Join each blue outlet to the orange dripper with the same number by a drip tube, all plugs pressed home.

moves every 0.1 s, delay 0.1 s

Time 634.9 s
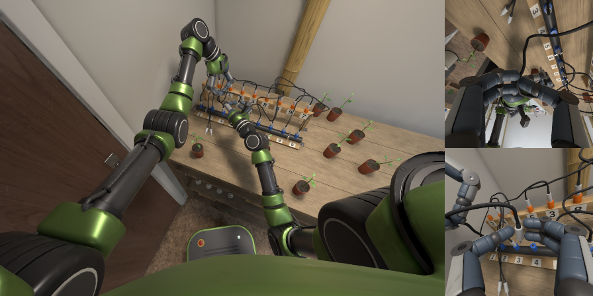C560 R518638392505521598594532489012t500485630i512514631m488515631e552655254 L500626392514591460586509551000t500508630i512493631m488493631e460596323

Rt500502499i500498499m500498499
Rt500504497i500498498m500497498
Rt500506495i500497497m500495496
Rt500507496i500496498m500494497
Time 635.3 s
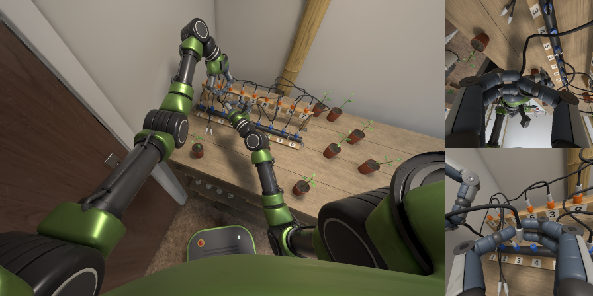C560 R518637392505521598594532489007t500488629i512511630m488513630e552655255 L500626392514591460586509551000t500508630i512493631m488493631e460596323

hold
Rt500507496i500495498
Rt500510494i500492497m500491496 Lt500499498i500500499m500499499
Lt500508499i500492499m500492499
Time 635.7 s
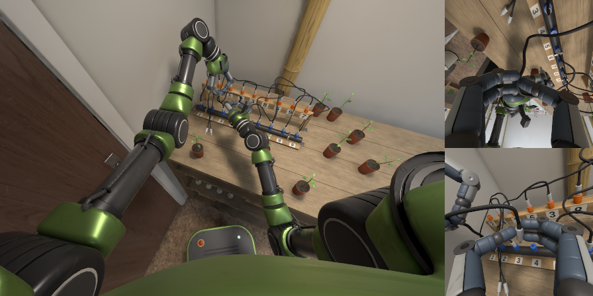C560 R518637392505521598594532489006t500489628i512511629m488512630e552655255 L500626392514591460586509551000t500508630i512493631m488493631e460596323

Lt500514500i500487500m500487500
Rt500510494i500492496 Lt500514500i500487500m500488500
Lt500508500
Rm500491495
